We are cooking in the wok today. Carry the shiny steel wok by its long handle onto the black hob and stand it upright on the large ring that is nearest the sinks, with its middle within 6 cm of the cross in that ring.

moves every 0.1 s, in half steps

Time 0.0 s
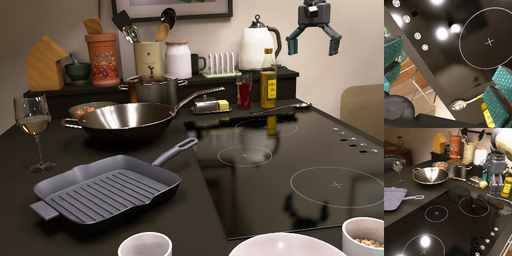C517 R590530523500600500421500562112e682476446

hold
R492500502
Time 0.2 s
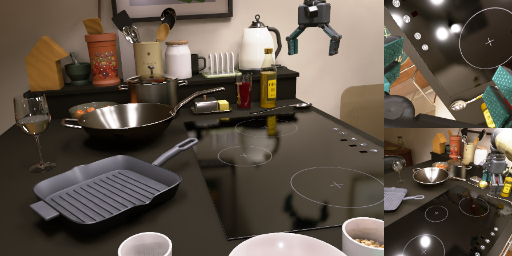C517 R590530523500600500421500562112e682476446

R478502506
R456504510500502500500
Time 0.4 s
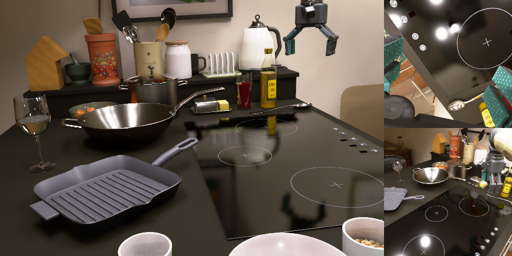C517 R587531524500600500422500562112e680476447

R434506516500506502500
R416508520498512502500
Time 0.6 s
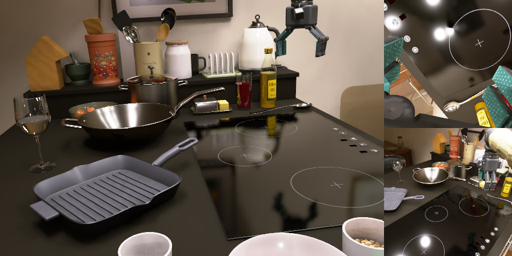C517 R579531525500600500423500564112e674477449

R406508522498516504500
R400508524498522506500
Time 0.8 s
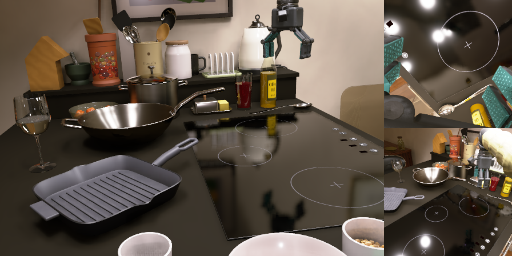C517 R568532527499600500428500569112e665479453

R398508524496526506500
R398508524496526506500
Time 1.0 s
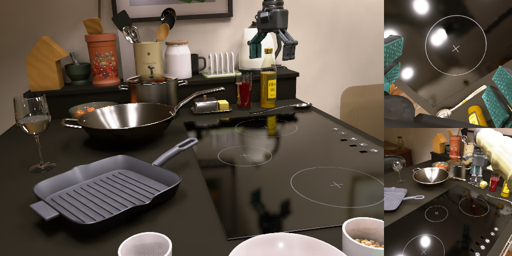C517 R557533530498600498435500576112e656481457

R398510524496526508500e426520546
R398508524496528508500e430520548
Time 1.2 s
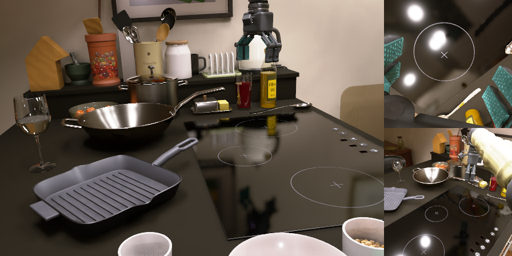C517 R546534532495600498443499582112e648484462

R400506524496528508500e428524550
R400510524496528508500e430528550
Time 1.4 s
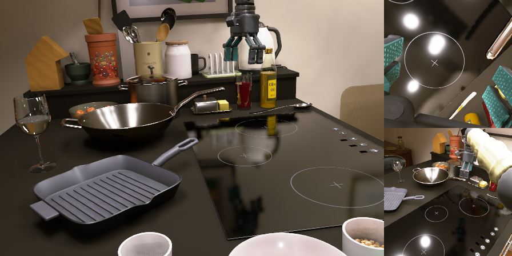C517 R535535535493600497451499587112e639486467

R398512524496528508500e432532554
R400516524498526508500e434536554
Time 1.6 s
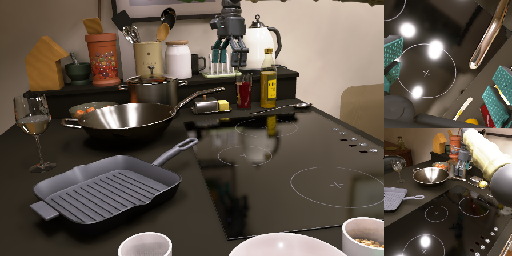C517 R524537537491600497461500592112e632490473

R402520522498524508500e436536556
R406524520496520506500
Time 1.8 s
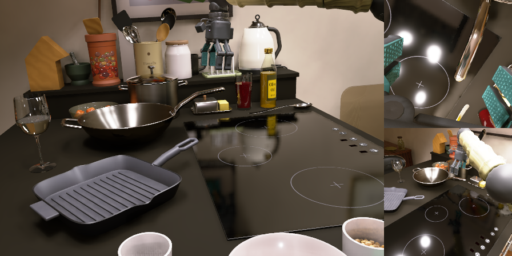C517 R513539539489599497469499595112e625494479

R412528520496514506500
R422528518498508504500
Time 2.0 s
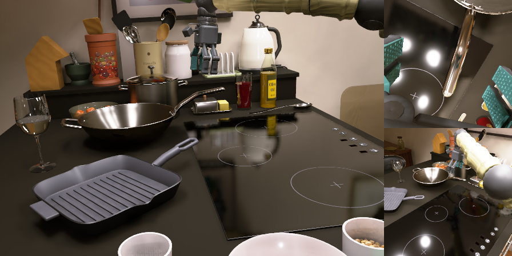C517 R504543542488599496473500596112e618498486

R438524514500504504500
R454518510
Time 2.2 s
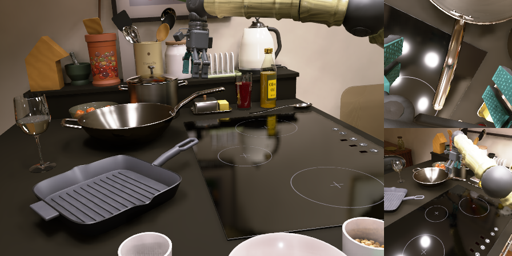C517 R498545543487599497474500597112e613502491

R466514506
R480508504
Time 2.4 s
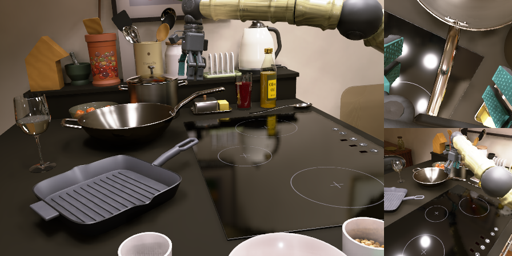C517 R494547544487599497474500597112e610504495

hold
hold
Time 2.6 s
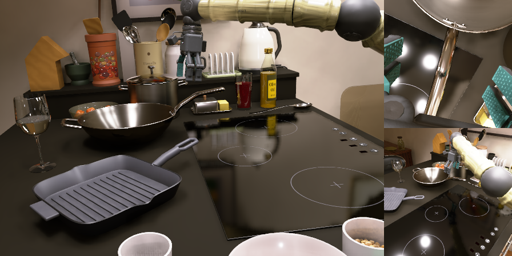C517 R493547544487599497474500597112e610505496

hold
hold
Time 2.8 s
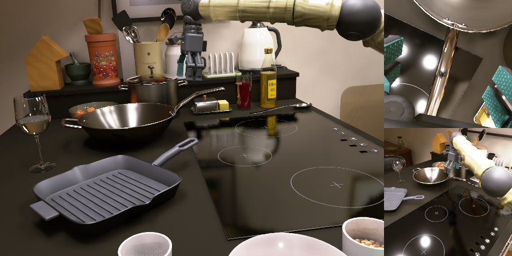C517 R494547544486599497474500597112e610505495

hold
R502498500
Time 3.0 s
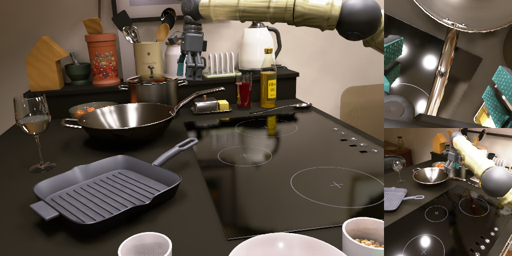C517 R494547544486599497474500597112e610505495

R502496498
hold
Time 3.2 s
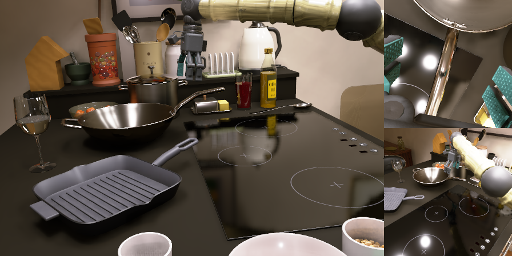C517 R494547544486599497474500597112e610505495

hold
hold
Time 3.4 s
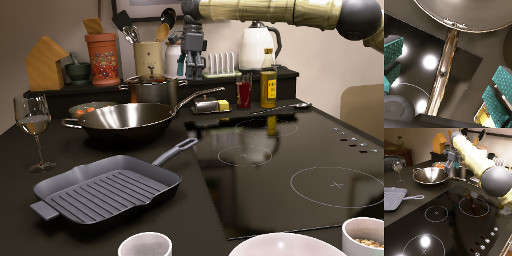C517 R494547543486599497474500597112e610505495

R502502500500502500491
R508516502
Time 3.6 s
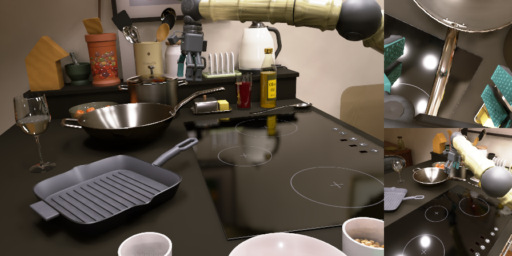C517 R494548544486599497475500597104e610505495

R512534502500500500478
R514558502
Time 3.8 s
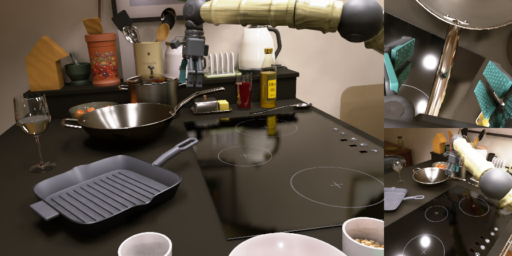C517 R495552544486599497474500597088e610506493

R514578504500500500480
R512582504
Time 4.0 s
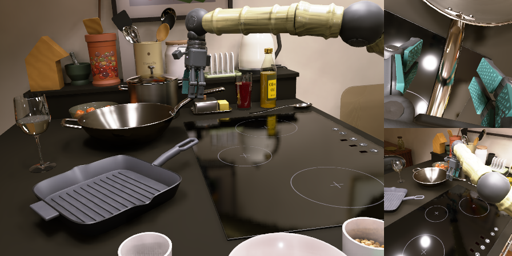C517 R497562545486599496474500597073e610509490

R508574502500500500478e496522484
R504562500e496518490
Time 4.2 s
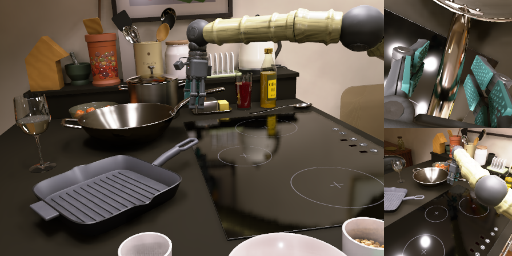C517 R497570545486599496474500597055e610511488

R504550500500500500478
R502536498
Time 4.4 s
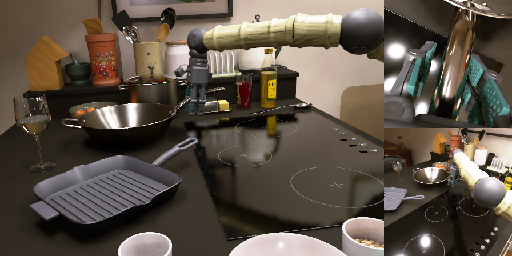C517 R497575545486599496474500597039e609513487

R502524498
R502510500
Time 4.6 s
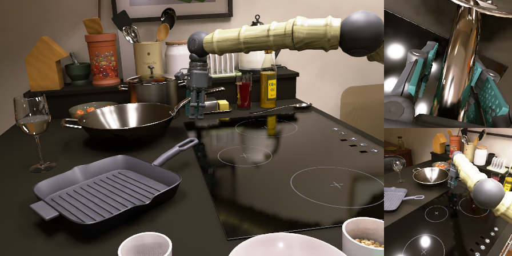C517 R497577545487599496474500597040e609515487

R502502500
hold
R502498498500500500460
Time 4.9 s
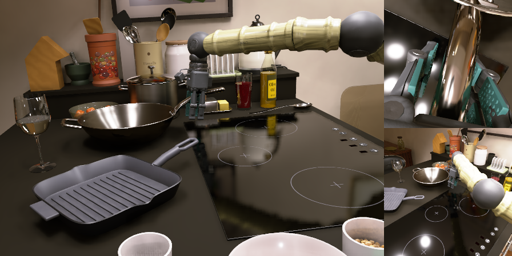C517 R497577545486599496474500597040e609515487

hold
hold
